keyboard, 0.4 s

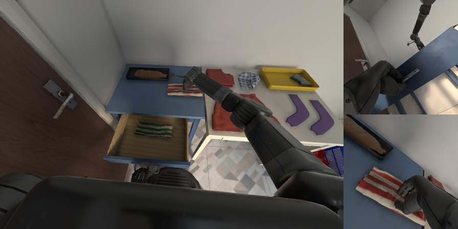R 88 566 573, -5 100 0, 8 0 100, 20, tips 15 29 125, 21 64 125, 4 64 126, -13 65 122, -28 67 109. L -138 684 83, 6 45 89, -5 89 -45, 0, tips 15 -41 124, 21 -50 125, 4 -46 123, -13 -50 122, -28 -54 108. Base. Head 5 55. Camera 1374, 0 84 54, 100 0 0

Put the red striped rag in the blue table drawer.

R> a1 f2 x1
